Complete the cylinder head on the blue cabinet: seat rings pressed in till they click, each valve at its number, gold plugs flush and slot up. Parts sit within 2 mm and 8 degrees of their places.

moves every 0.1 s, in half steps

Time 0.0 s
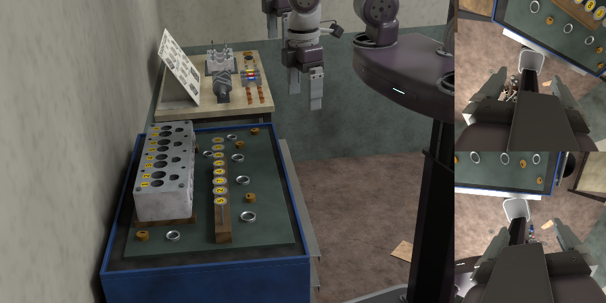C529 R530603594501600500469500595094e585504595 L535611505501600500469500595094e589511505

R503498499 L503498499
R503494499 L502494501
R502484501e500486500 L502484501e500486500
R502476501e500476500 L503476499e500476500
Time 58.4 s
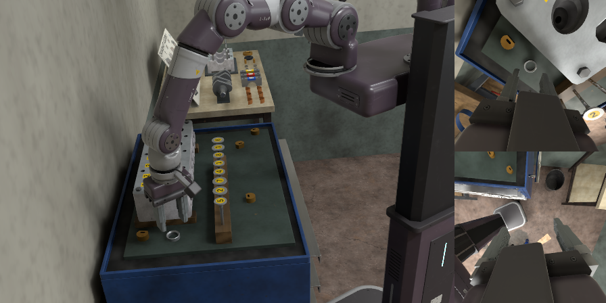C529 R553615634475597492470500595094e608512609 L456668475496600508583499555045e493555496

L503538503499506502500
L503516503
hold
hold
hold
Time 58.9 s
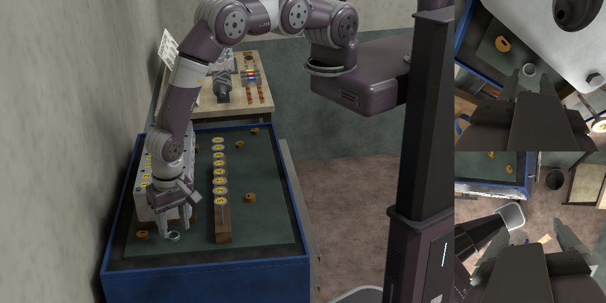C529 R553615634475597492470500595094e608512609 L456673475495600507585500553045e492559495

hold
L500510500
L498518499
L498520499
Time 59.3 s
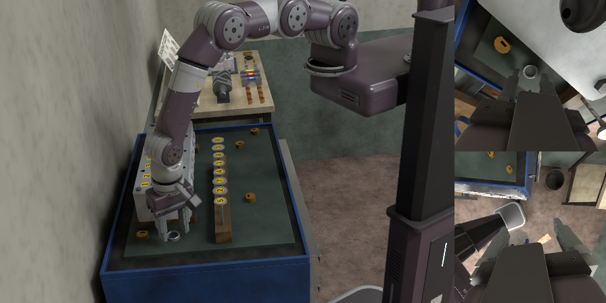C529 R553615634475597492470500595094e608512609 L456676475496600508585500553045e492562495

L500516500
L502510501
L502504501
hold
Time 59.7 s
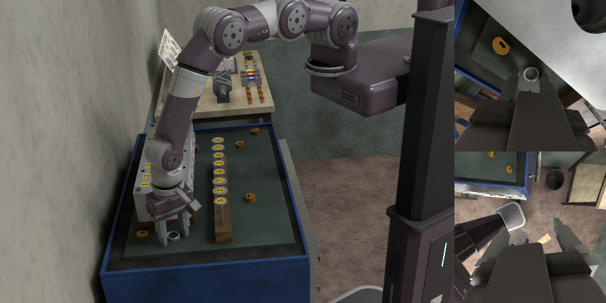C529 R553615634475597492470500595094e608512609 L455678475496600508585500553045e491564494

hold
L502498501500500500460
L502498501500500500460
L502498501500500500470
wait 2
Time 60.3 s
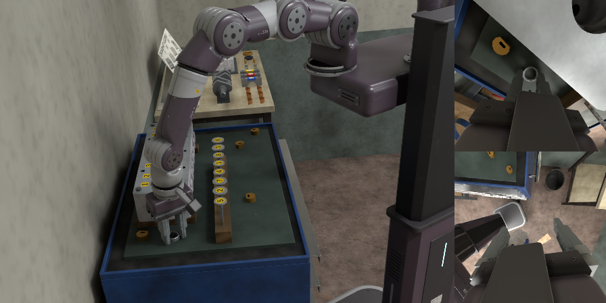C529 R553615634475597492470500595094e608512609 L455678475496600508585500553030e491564494

L504488501499498502500
L504476501499496502500
L502454501500490500500
L502434501501482498500
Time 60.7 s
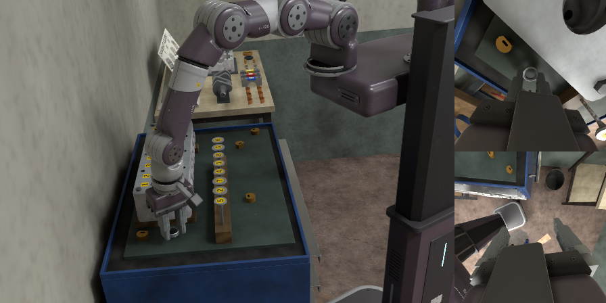C529 R553615634475597492470500595094e608512609 L455675475495600507583500555030e492560495

L501416504500474500500
L501404511500470500500
L496404524503470499500
L488412540503470499500
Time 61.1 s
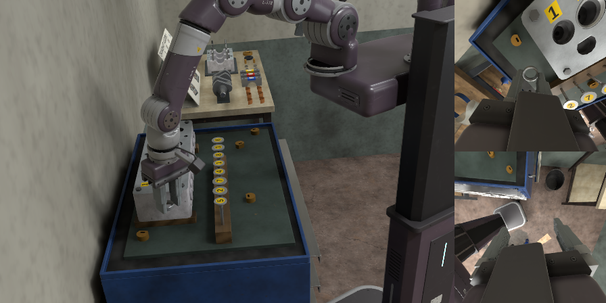C529 R553615634475597492470500595094e608512609 L455655477493600506569501572030e496544499

L478440564500468500500
L470468581500468500500
L473498579502472501500
L478516564502478501500
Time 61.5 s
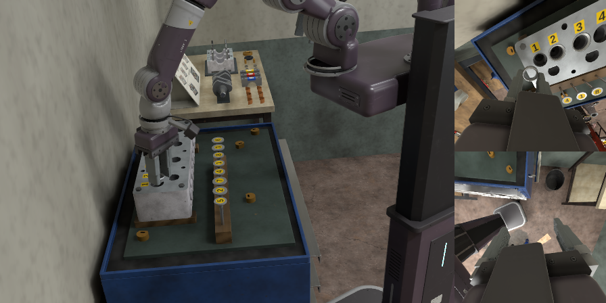C529 R553615634475597492470500595094e608512609 L449647491492600504551501586030e494537510

L489524537502488501500
L497522514502496501500
L501512503
hold
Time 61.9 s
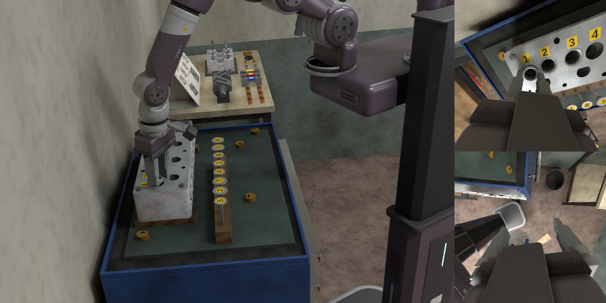C529 R553615634476597492470500595094e608512609 L447652496492600504546500589030e491539512

hold
hold
hold
hold
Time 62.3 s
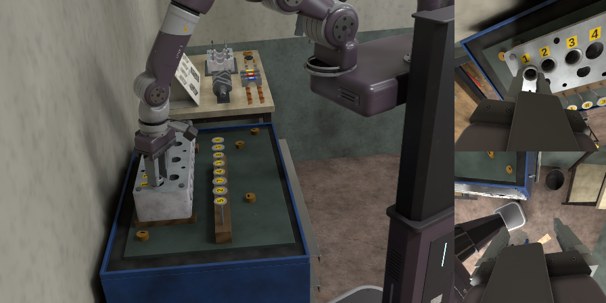C529 R553615634475597492470501595094e608512609 L447652496492600504547500589030e491539512

hold
L504500499
L504502499
L504506501
L502508501
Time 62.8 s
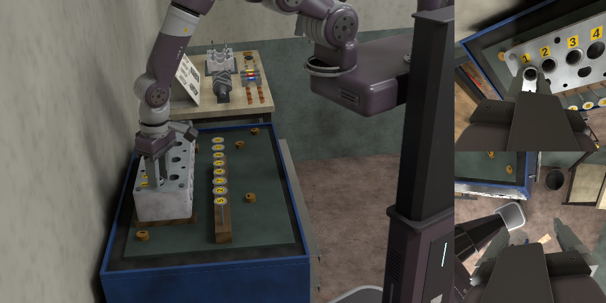C529 R553615634475597492470500595094e608512609 L448653496492600504547500588030e491540512

L502508501
L503508499
hold
hold
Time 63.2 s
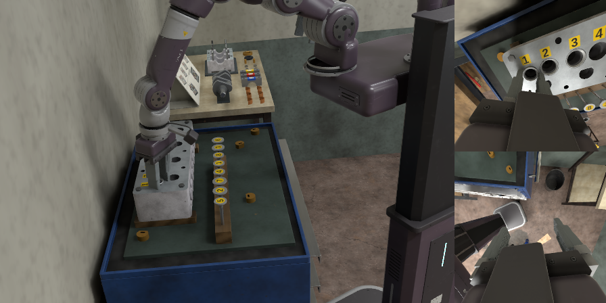C529 R553615634475597492470501595094e608512609 L447654496492600504547500588030e491541511

hold
L502502501500500500510
L502502501500500500508
L504502501
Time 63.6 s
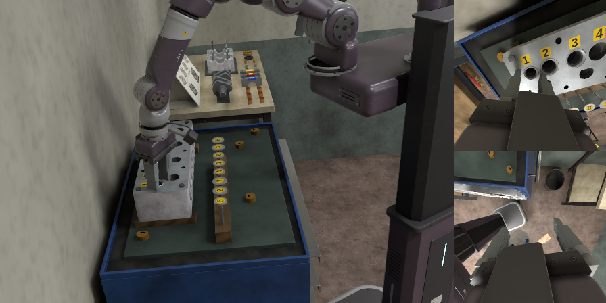C529 R553615634475597492470500595094e608512609 L447654496493600504547500589038e491541511

hold
L504500501
L504490501
L504478501
L499476502497500497500
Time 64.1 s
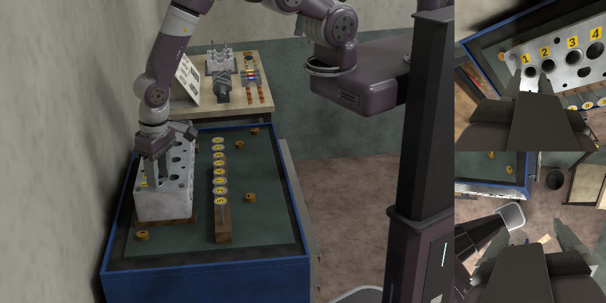C529 R553615634476597492470500595094e608512609 L447652496493600504546500589038e491540512

L497486503494500492462
L495496502495500490500
L497502503495500490500
L497512501
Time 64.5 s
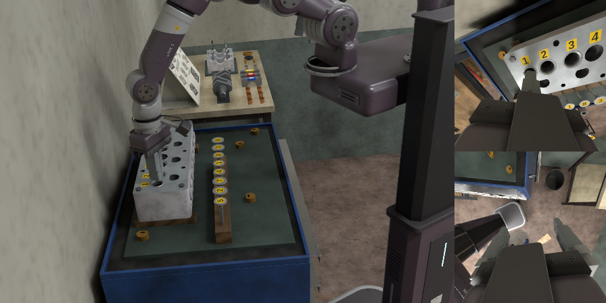C529 R553615634475597492470501595094e608512609 L446651497499600501547500588000e490541514

L502520501
L504524499
L504522499
L504524499
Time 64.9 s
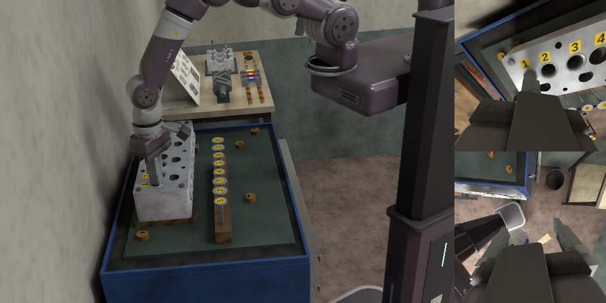C529 R553615634475597492470501595094e608512609 L446654497499600500547500588000e488544514

L502528501
L502528501
L503528499
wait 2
L503516499
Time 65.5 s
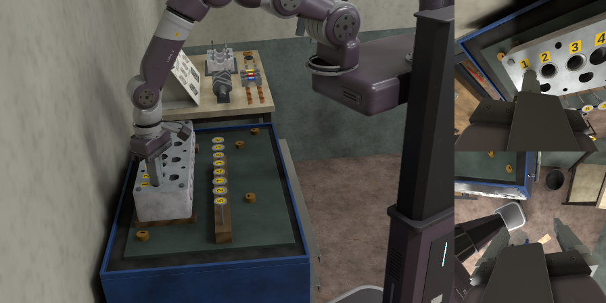C529 R554615635475597492470501595094e608512609 L446655497499600500547501588000e488545514

L504500501
L509472510
L519444526
L536440555
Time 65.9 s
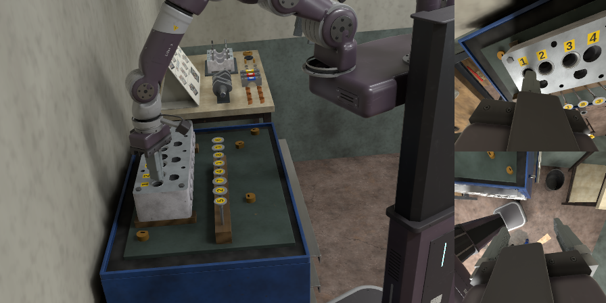C529 R552615634476597492470500595094e608512609 L447650499500600500547500588000e490539516

L554458582500498500540
L558478594
L558492596
L556498596
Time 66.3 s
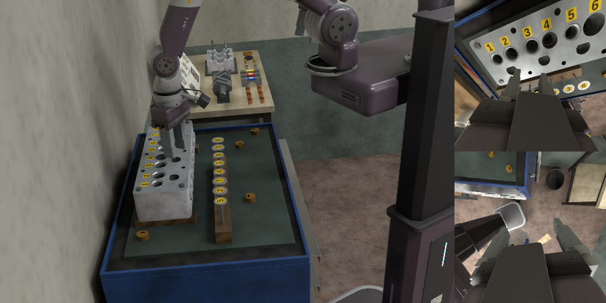C529 R553615634475597492470501595094e608512609 L458644518499600499546501589040e495528526

L556500596
L558500594
L562500597
L562502597
